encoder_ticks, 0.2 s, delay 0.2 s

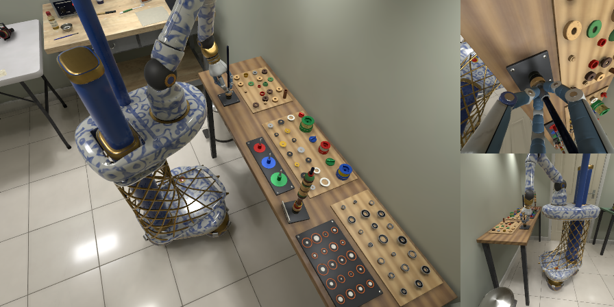R joints -9 40 20 130 -73 36 159, 400 72 848, 15 -34 -93, 40 -84 37, 10, tips 0 -4 146, 18 10 150, -12 9 149. Torso joints 586. Base. Camera -250 -774 1760, 37 46 -81, 77 -63 -1
1946,2501,2280,3527,1218,2461,3852,10,0,-4,146,18,10,150,-12,9,149,586,0,0,2048

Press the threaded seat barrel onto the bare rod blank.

1949,2496,2282,3527,1223,2464,3845,18,0,-11,149,23,15,152,-18,15,152,586,0,0,2048
